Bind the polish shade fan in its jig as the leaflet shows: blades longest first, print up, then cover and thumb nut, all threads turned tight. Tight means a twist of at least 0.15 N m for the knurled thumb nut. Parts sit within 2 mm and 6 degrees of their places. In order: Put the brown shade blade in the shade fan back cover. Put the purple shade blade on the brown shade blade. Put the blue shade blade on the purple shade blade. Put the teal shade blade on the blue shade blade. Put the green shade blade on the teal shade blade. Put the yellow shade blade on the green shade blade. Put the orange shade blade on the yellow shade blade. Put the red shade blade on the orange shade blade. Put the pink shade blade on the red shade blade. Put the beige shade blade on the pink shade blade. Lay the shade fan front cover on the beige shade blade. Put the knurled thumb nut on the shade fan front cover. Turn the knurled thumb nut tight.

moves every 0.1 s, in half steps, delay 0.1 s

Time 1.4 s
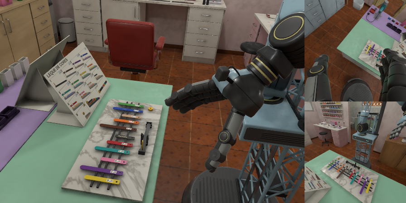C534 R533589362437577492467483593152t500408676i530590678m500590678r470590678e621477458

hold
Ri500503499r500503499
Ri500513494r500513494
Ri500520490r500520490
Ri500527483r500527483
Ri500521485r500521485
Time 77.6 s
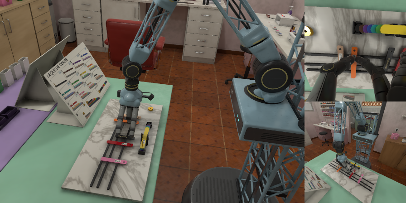C534 R488679485500600500485500401000t500486676i530624657m500509679r470624657e545509491

Rt500507497i500497503m500486494r500497503
Rt500514493i500493506m500476487r500494505
Rt500518491i500493506m500470483r500493506
Ri500492506r500492506
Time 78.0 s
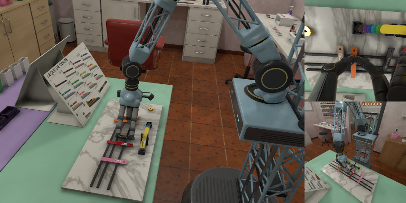C534 R488679485500600500485500401000t500489675i530619662m500507678r470619661e545509491

R502502501i500492506r500492506
R502498501i500492506r500492506
R502488501i500492505r500492505
R501470498500504500500i500492505r500492505
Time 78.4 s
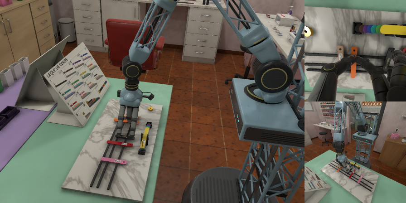C534 R488679485501600500485500401000t500489675i530611668m500507678r470611668e545509491

R501448494500508500500i500492505r500492505
R505434484500518500500i500492505r500492505
R511430474500530500500i500494503r500492504
R517440461500544500500i500497501r500495502
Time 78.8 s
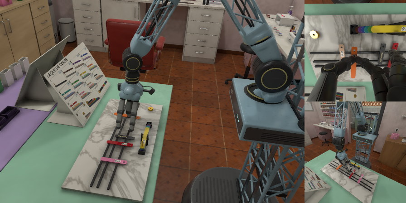C534 R489667483500600500473500404000t500489675i530600674m500507678r470600674e554501488

R521458452500558500500i500498501r500497501
R523478444498568499500i500497501r500497501
R525492440498572499500e516486432
R525498438498574499500
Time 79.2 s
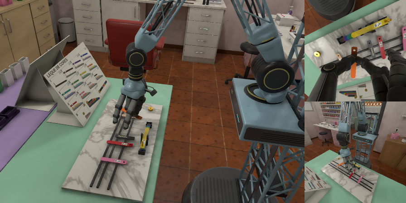C534 R493661473500600500438500421000t500489675i530597676m500507678r470596676e559497479

R526500436500576500500i500498500
R528500435499576497500
R527500437499576497500
R523500439498570499500
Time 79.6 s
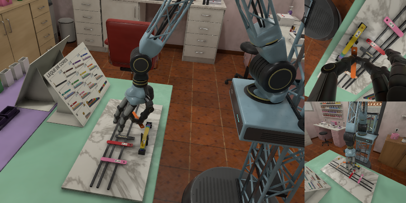C534 R499661459501600500404501470000t500489675i530594676m500507678r470595676e563495462

R522500445500564500500
R518500455500552500500
R514500466500540500500
R508502479500526500500
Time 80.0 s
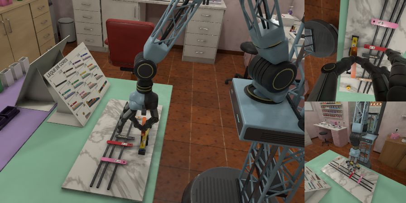C534 R503661450500600500400500509000t500489675i530594676m500507678r470595676e566494453

R506500490500514500500
hold
R501500498
hold
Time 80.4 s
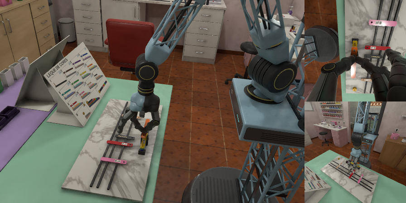C534 R504661448500600500401500515000t500489675i530594676m500507678r470595676e566494452

R500500500500500500500
hold
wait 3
R499506494
R496512491500502500500
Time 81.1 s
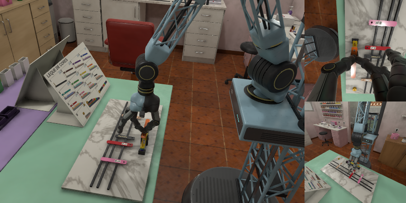C534 R504661448500600500401500515000t500489675i530594676m500507678r470595676e566494452

R496516488
R498514492
R500512496
R499510497
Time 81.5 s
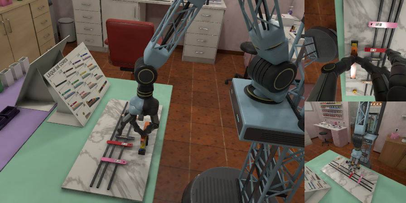C534 R503664446500600500401500516000t500489675i530594676m500507678r470595676e564496450

R499508497
R499506497
R500508500
R500510500
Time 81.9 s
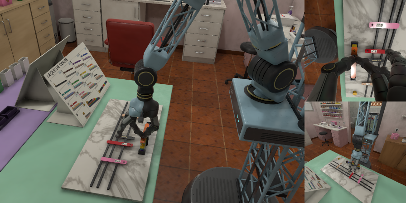C534 R503666446501600500401500516000t500489675i530594676m500507678r470595676e563497450

R500518500
R500522500
R502526501
R500524500i500501500m500471484
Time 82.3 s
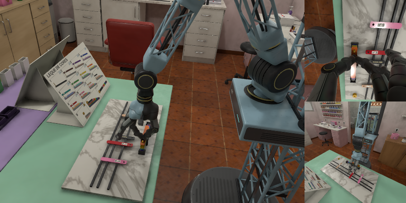C534 R503669446500600500401500516000t500489675i530594676m500507678r470595676e560499449

R500516500t500512494i500508497m500479489r500507497
R500508500t500501498i500521488m500496496r500517491
Rt500494500i500521487m500508499r500522487
Rt500493500i500520486m500509500
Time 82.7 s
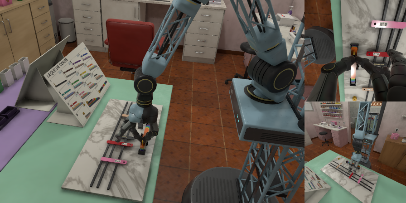C534 R503672446500600500401500516000t500488675i530603672m500507678r470603673e557501449

Rt500494501i500513490m500508501r500514489
Rt500495501i500507495
Rt500498501i500503497
hold
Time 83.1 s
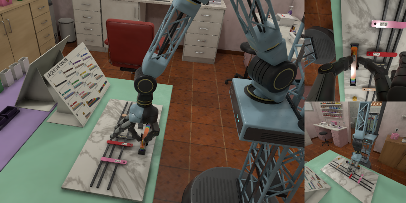C534 R503673446500600500401500516011t500482675i530624657m500516678r470622659e557501449

hold
hold
R500490500i500503497
R500476500i500503497
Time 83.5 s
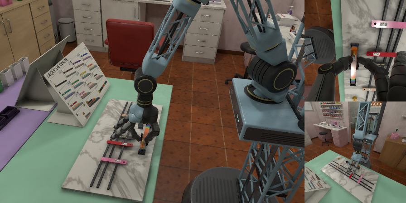C534 R503672446500600500401500516012t500481676i530619662m500516678r470624657e558500449

R500458500i500503497
R499450502500496500500i500503497
R494460501500486500500i500503497
R489476503500476500500
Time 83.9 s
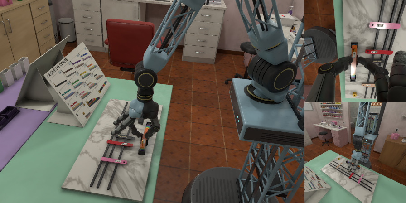C534 R503665446500600500401500515012t500481676i530617663m500517678r470624657e563497450

R483492501500462500500
R476498501500448500500
R473500502500434500500i500506495
R468500502500426500500
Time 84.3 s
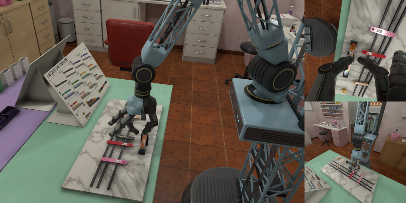C534 R500662446500600500401500490012t500481676i530615665m500517678r470624657e563496454

R466500502500420500500
R466500502500420500500i500505496
R465500504500420500500i500505496
R466500502500422500500i500505496
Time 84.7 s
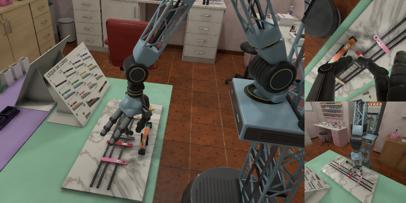C534 R492663446500600500425500434012t500481676i530620661m500517678r470624657e557499463

R468500502500426500500i500504496e480512528
R468500502499432502500
R476508501499444502500
R482520503500458500500
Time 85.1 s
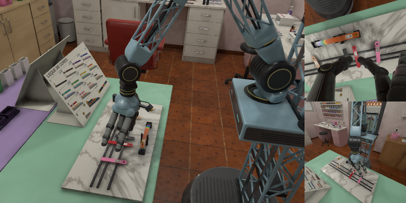C534 R486663447500600500468500405012t500481676i530624657m500517678r470624657e552502468

R490538501502474501500
R496550500500486500500
R497552501
R499544502499498502500
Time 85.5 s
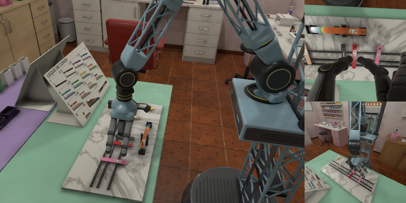C534 R484669447501600500484500401012t500481676i530625657m500517678r470624657e547506469

R500528500
R501512498
hold
hold
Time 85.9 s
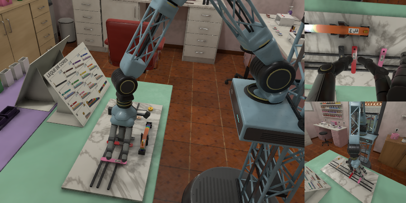C534 R483676447500600500485500401012t500481676i530625657m500517678r470624657e543509469

hold
R499506502
R499512502
R499518502500502500500
R500516500
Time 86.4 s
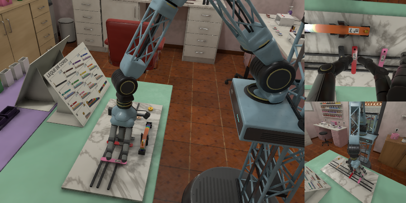C534 R483677447500600500485500401012t500481676i530625657m500517678r470624657e542510468

R500512500
R500508500t500502500m500499500
R500506500t500506500m500496500
R500504500
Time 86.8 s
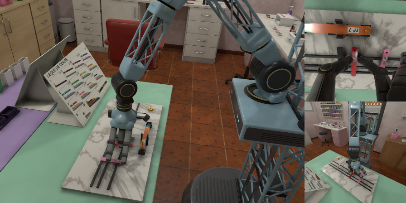C534 R483680447500600500484500401011t500482676i530625657m500516678r470624657e541512468

Rt500506499m500495500
Rt500506499m500495500
Rt500506499m500495500
Rt500505500m500495500
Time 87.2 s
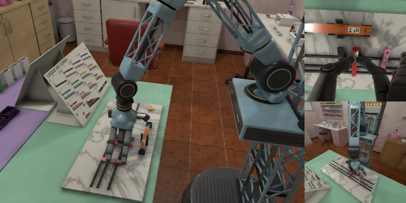C534 R483680447500600500484500401001t500487676i530625657m500511678r470624657e541512468

Rt500506498i500497502m500490496r500498502
Rt500513494i500493506m500478489r500493506
Rt500519491i500492506m500470484
Rt500518491i500492506m500471484r500492506
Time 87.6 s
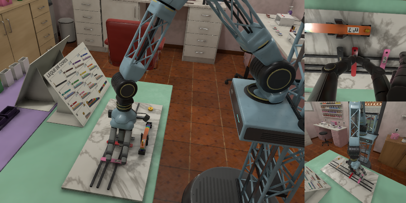C534 R483680447500600500484500401000t500490675i530620660m500509678r470620661e541512468

Ri500492506r500492506
Ri500492505r500492506
R502502501i500492505r500492505
R502496501i500492505r500492505
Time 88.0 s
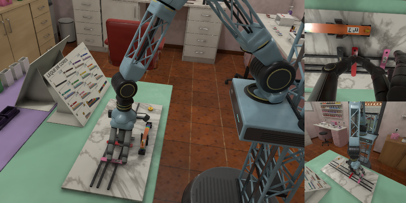C534 R483680447500600500484500401000t500490675i530611667m500509678r470612667e541512468

R502488501i500493504r500492505
R502470501500502500500i500493504r500492505
R504450500500508500500i500493504r500494503
R509434501500518500500
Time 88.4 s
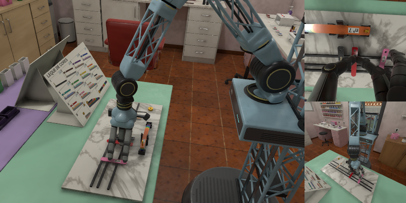C534 R483677447500600500484500401000t500490675i530602672m500509678r470602673e543510468

R513430501500530500500i500494503
R521440501501544498500i500496502r500497501
R525458501499556497500
R529476502498566499500r500497501
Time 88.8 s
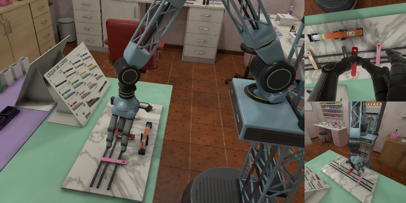C534 R487663447500600500460500409000t500490675i530595676m500509678r470597675e555500466

R533492504498574499500
R534498502501576498500
R535500500501576498500
R534500502500574500500
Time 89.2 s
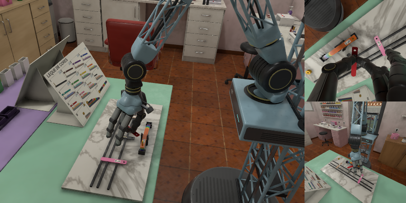C534 R493661448500600500420500441000t500490675i530594676m500509678r470595676e560497460

R536500503500574500500
R531500503500572500500
R529500502499564497500
R524500503500552500500
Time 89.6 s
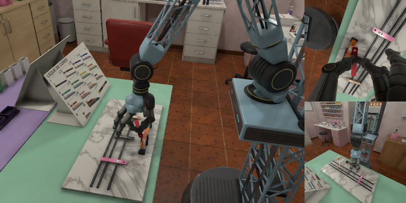C534 R499661448500600500402500483000t500490675i530594676m500509678r470595676e564495456

R520502503500540500500
R512502500500526500500
R506500499501512498500
R502500501500504500500
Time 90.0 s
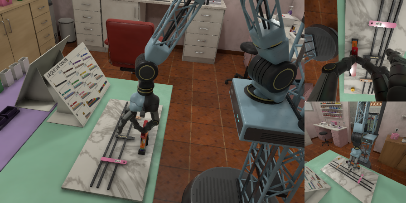C534 R503661448500600500401500514000t500490675i530594676m500509678r470595676e566494453

R502500501500502500500
hold
hold
hold
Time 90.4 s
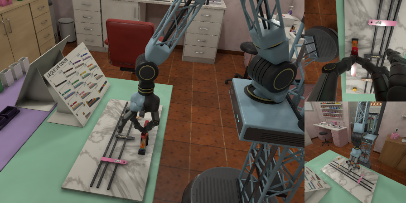C534 R503661449500600500401500515000t500490675i530594676m500509678r470595676e566494453

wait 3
R500506493
R500512488
R500514488
R498512492
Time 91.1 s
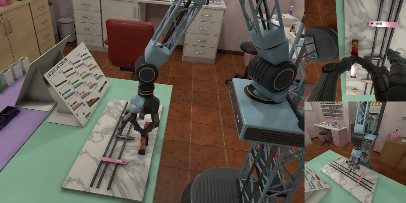C534 R503663447500600500401500515000t500490675i530594676m500509678r470595676e565495452

R499512494
R500512496
R501510498
R501506498
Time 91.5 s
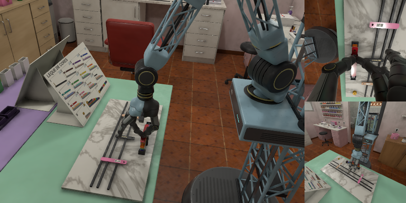C534 R503665446500600500401500515000t500490675i530594676m500509678r470595676e563497451

R500508500
R500510500
R500514500
R500518500
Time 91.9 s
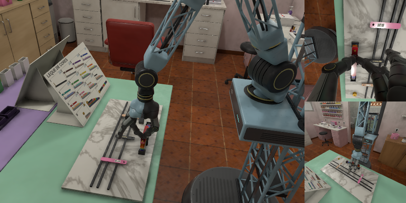C534 R503667446500600500401500515000t500490675i530594676m500509678r470595676e561498450

R500522500
R500522500m500472484
R500514500t500512494i500508496m500480489r500508496
R500506500t500500498i500517491m500495496r500520489
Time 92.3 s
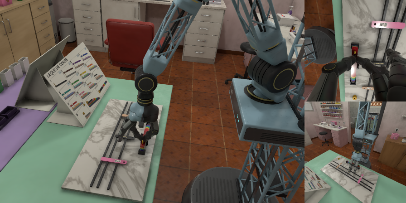C534 R503672446500600500401500515000t500490675i530596676m500509678r470596675e558500450

Rt500492500i500522487m500506500r500522487
Rt500492501i500522485m500508501r500519487
Rr500512490
Rt500495501r500507494
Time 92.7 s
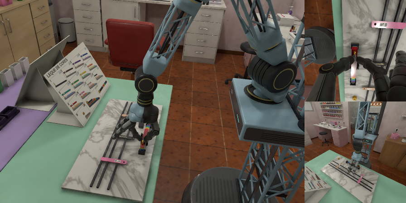C534 R503672446500600500401500515008t500483676i530622659m500515678r470621660e558500450

Ri500503497
Rt500499500
Ri500501499
hold
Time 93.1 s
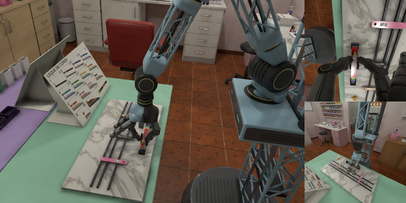C534 R503672446500600500401500515012t500481676i530625657m500516678r470625657e558500450

hold
R500488500
R500476500e520486498
R500460500499498502500e531478500
R498454499500494500500e536476503
R493464493500486500500
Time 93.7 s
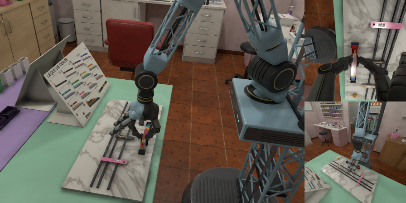C534 R503666446500600500401500514012t500481676i530625657m500516678r470625657e563496450

R485480486500474500500
R476494478500458500500
R470498472500446500500
R464500466500434500500
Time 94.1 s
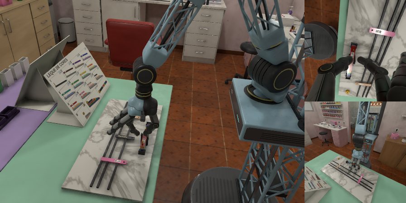C534 R500662443500600500400500497012t500481676i530625657m500516678r470625657e564496451

R459500460500426500500
R456500457500422500500
R458500458502420501500
R457500459502420501500
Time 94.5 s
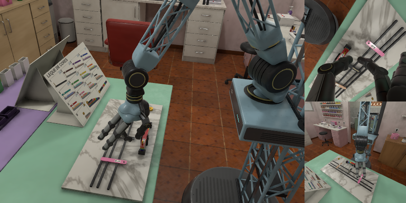C534 R492662434501600500418500443012t500481676i530625657m500516678r470625657e557500454

R457500459500422500500
R459500463500428500500
R463500465499434502500
R471508470499446502500
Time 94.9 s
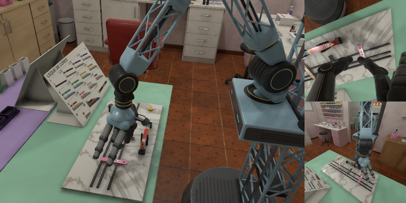C534 R484663427501600500453501412012t500481676i530625657m500516678r470625657e552503456

R479520477499460502500
R487540487500476500500
R493550493500488500500
R497552498
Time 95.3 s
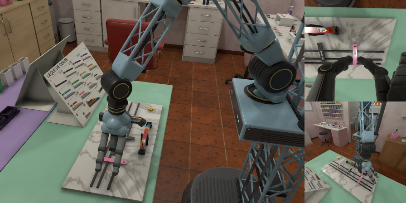C534 R479666422500600500482500402012t500481676i530625657m500516678r470625657e546508457

R500544500499498502500
R502526501
R502512501
hold
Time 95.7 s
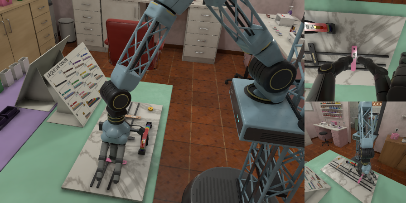C534 R479675422500600500485500401012t500481676i530625657m500516678r470625657e541513455

hold
R500500500
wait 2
R499506502
R499514502
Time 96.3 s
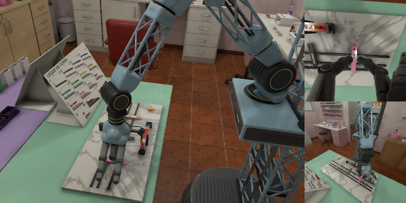C534 R479676422500600500485500401012t500481676i530625657m500516678r470625657e540514455

R499518502
R499516502
R502512501
R502510501t500502500m500498500
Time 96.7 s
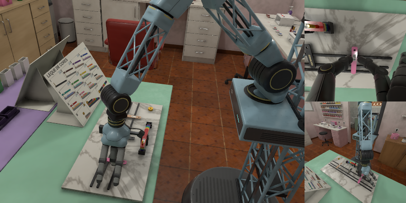C534 R479679422500600500485500401012t500481676i530625657m500516678r470625657e538516455

R500506500t500505500m500494500
R500504500t500505500
Rt500505500m500494500
Rt500506500m500494500
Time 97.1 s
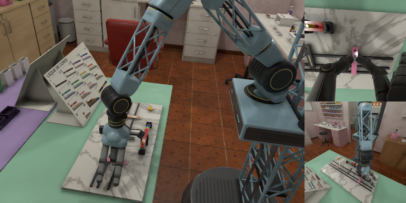C534 R479680423500600500485500401004t500484676i530625657m500511679r470625657e538516455

hold
Rt500506499
Rt500508497i500497503m500488495r500497502
Rt500514493i500493506m500477488r500494505
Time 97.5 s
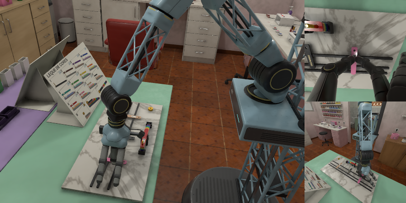C534 R479680422500600500485500401000t500489676i530625657m500508679r470624658e538516454

Rt500519490i500493506m500469482r500493506
Ri500492506m500470483r500492506
Ri500492506r500492506
Rt500518491i500492506r500492506
